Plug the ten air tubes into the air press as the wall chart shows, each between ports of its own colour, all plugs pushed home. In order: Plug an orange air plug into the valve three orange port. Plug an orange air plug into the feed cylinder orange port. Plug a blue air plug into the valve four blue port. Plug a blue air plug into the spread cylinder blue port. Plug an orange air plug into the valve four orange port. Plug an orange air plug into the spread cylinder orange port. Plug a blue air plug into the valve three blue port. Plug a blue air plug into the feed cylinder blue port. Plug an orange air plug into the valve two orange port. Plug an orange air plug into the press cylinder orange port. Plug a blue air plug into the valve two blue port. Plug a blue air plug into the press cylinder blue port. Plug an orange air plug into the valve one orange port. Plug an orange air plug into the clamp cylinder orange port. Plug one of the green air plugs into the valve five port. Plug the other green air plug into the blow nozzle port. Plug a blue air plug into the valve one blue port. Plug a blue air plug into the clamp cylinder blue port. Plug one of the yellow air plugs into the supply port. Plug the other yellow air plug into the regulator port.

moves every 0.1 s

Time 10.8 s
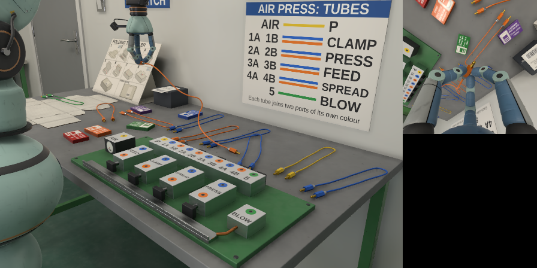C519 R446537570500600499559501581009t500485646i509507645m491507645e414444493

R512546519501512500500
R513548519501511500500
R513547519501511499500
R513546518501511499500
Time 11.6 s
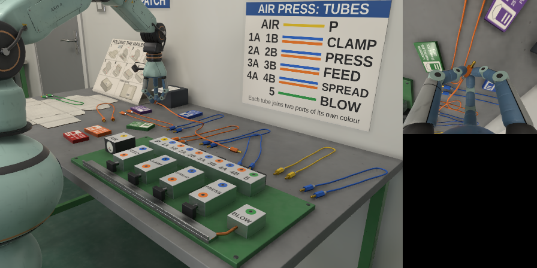C519 R455577585500600499581500558009t500485646i509507645m491507645e424476513

R507531508501506500500
R504526506500504500500
R503522504500503499500
R501517502
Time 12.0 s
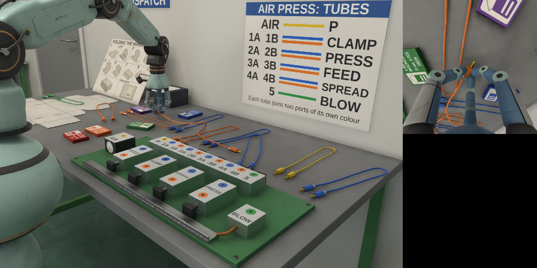C519 R457588587500600499585500553009t500485646i509507645m491507645e426487516

R500514500
R500511500501500500500
R501508500
hold
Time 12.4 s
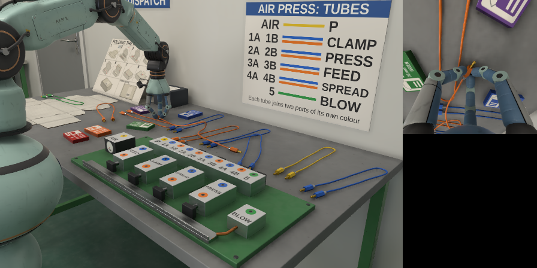C519 R457592588500600500585500553009t500485646i509507645m491507644e426490517

R500502500
hold
hold
Rt500504498i498498499
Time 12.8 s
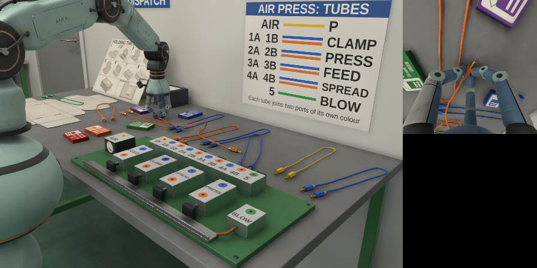C519 R457592588500600500585500553009t500485646i509507645m491507644e426490517

Rt500500499i502500500m497500500
Rt500496500i507503501m492503501
Rt500494501i509504502m491504502
Rt500494501i510504503m490504503
Rt500495501m494502502
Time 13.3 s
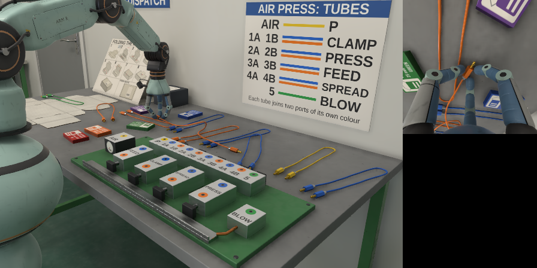C519 R457592588500600500585500553023t500481646i516510646m483510646e426490517

R500498500i502501501m498501501
R500493500i501500500
R500484500t500501500
R500475500
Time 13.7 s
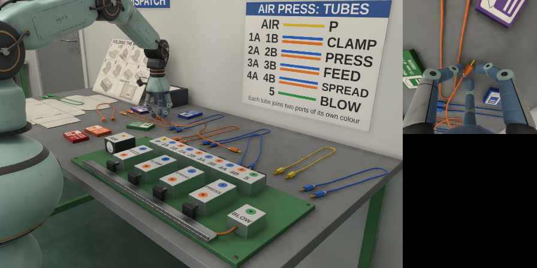C519 R457589588500600500585500553028t500477647i518511647m481511647e426487516

R500476500
R500488500
R500498500
hold
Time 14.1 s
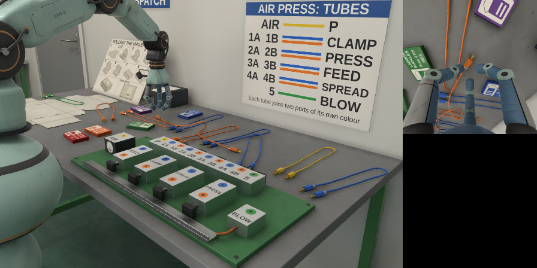C519 R457583587500600500585500553027t500479647i518510647m481511647e425484515

hold
R500493500501504501500
R500487500503508503500
R501487499505512504500
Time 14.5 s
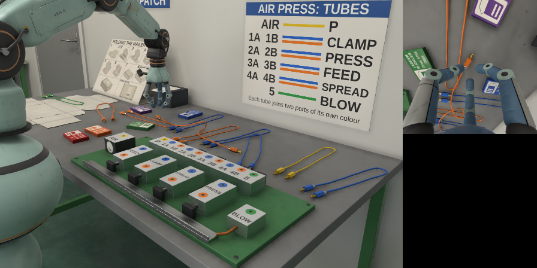C519 R457580588498600502588500548027t500479647i518510647m481511647e426481514

R501491498506515505500
R501493498506516505500
R501494498506516506500
R501494498506516507500
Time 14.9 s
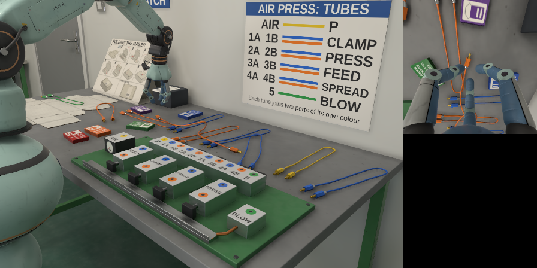C519 R457576587492599513597504526027t500479647i518510647m481511647e428475510

R501494497506516507500
R501495496505516507500
R502495497505516508500
R502496496505516508500
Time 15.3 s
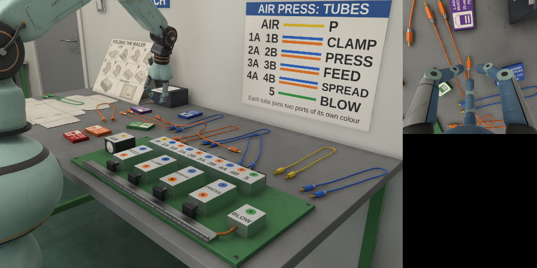C519 R458574586486596524599514502027t500479647i518510647m481511647e430470506

R502497495505515509500
R502498495504515509500
R503499495504515509500
R503499494504514510500
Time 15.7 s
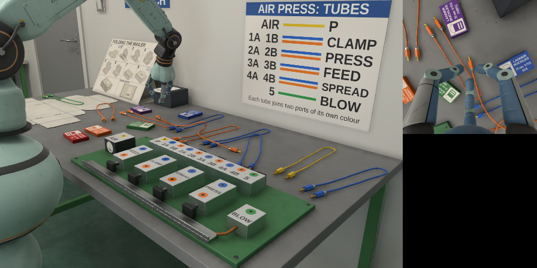C519 R458573584480592534594528481027t500479647i519510647m481511647e432466503

R503500494503514510500
R503502494503514511500
R502503494503514511500
R502504495503514511500
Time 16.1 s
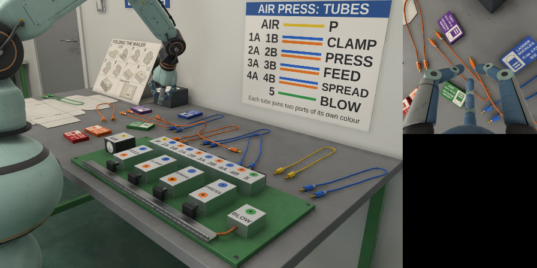C519 R459573582474586543582544463027t500479647i519510647m481511647e436465500

R502505496503514512500
R502506496502513512500
R502506497502513512500
R501507497502513513500
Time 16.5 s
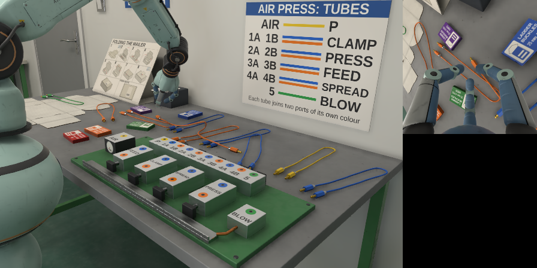C519 R460575581469579553563559449027t500479647i519510647m481511647e439467498

R500507498502512513500
R501507498502512513500
R501509498502511513500
R500515499501507509500
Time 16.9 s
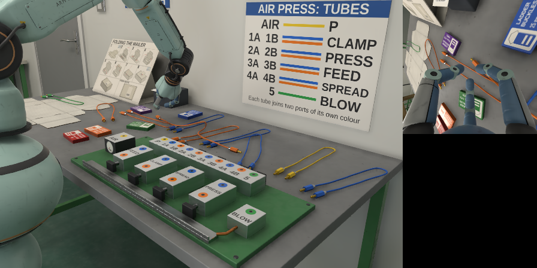C519 R460578580464571561540571442027t500479647i519510647m481511647e443471498

R500520499500504505500
R500514499
hold
hold
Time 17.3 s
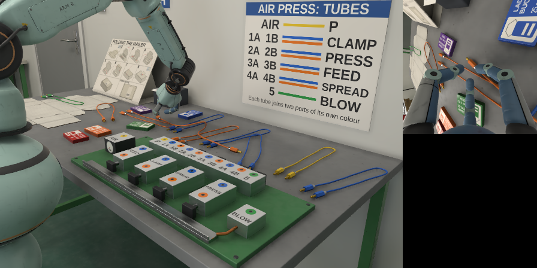C519 R460584580463569562535572440027t500479647i519510647m481511647e445476499

R497505507501500500500
R494510513
R494513512
R496512508501500500500
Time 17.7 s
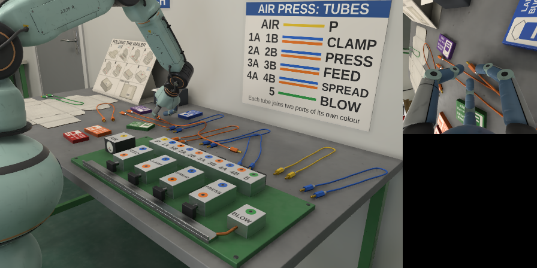C519 R458587584463568563535573441027t500479647i519510647m481511647e445479501

R497512504
R498510502
R499509502
R499508503
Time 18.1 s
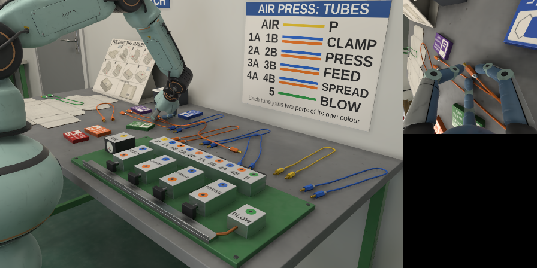C519 R458591585462568563534574442025t500479647i518509646m482507645e445483503

R499507503
Ri501503501m499506502
Ri501504502m499508503
Ri501505502m499509503
Rt500506500i499502501m509500501
Ri492498501m514497496
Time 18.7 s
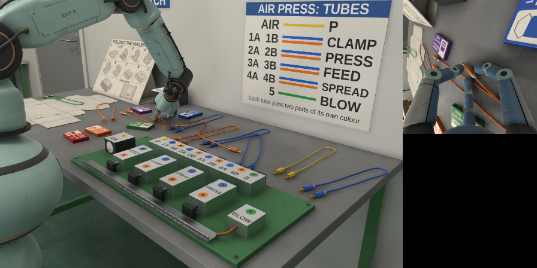C519 R458591585463568563535573442023t500480647i518508646m482506645e445483503

Ri486495495m514496495
Rm515496493
Rm516497492
Rm518500491
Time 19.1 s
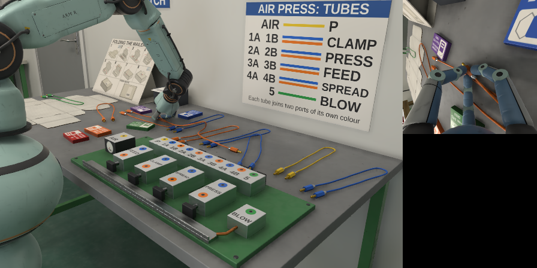C519 R457593586463568563535574442009t500485647i513503645m491500643e445484503

Rm516501492
hold
Ri489500495
hold
